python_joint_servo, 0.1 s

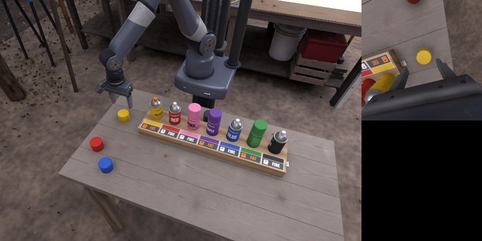R joints 32 39 91 0 50 -32, 437 -234 109, 0 0 -100, 1 -100 0, 74. Torso joints 554. Base. Camera 1019 262 820, -62 -23 -75, -37 93 2
arm.servo_j([0.558, 0.679, 1.587, 0.004, 0.878, -0.566])
arm.gripper.move(0.074)
torso.move(0.554)
base.move(0.000, 0.000, 0.000)

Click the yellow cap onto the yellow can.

arm.servo_j([0.569, 0.760, 1.587, 0.000, 0.793, -0.574])
